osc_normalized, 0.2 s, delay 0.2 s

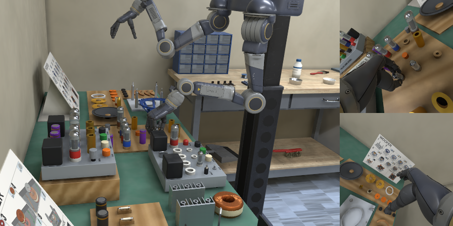R 541 -377 375, 0 0 -100, 100 0 0, 96, tips 15 -12 123, 21 106 124, 4 106 125, -13 107 122, -28 104 102. L 464 146 33, 0 0 -100, -100 0 0, 15, tips 15 -30 124, 24 -59 126, 7 -59 126, -10 -41 66, -21 -39 59. Base. Camera 774 1481 595, -25 -91 -33, -97 25 6

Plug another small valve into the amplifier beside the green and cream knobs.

[0.000, 0.000, 0.000, 0.000, 0.000, 0.000, -1.00, 0.000, 0.000, 0.000, 0.000, 0.000, 0.000, 0.000, 0.000, 0.000, 0.000, 0.000, 0.000, 0.000, 0.000, 0.000, -0.002, -0.001, 0.128, 0.000, 0.000, 0.000, 1.00, 0.009, -0.082, -0.046, -0.010, 0.043, -0.021, -0.001, 0.042, -0.021, 0.000, 0.000, -0.008, 0.003, 0.000, -0.006, 0.000, 0.000, 0.000]
